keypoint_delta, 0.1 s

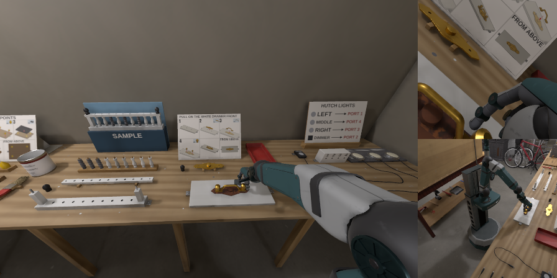R 171 549 466, 0 100 0, -1 0 100, 4, tips -2 33 124, 31 60 125, 6 44 70. Base. Head 12 31. Camera 1453, 0 52 86, 100 0 0

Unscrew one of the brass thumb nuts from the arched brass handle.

R500500500499500491499500509t508493500i492507500m500500499 B500500500
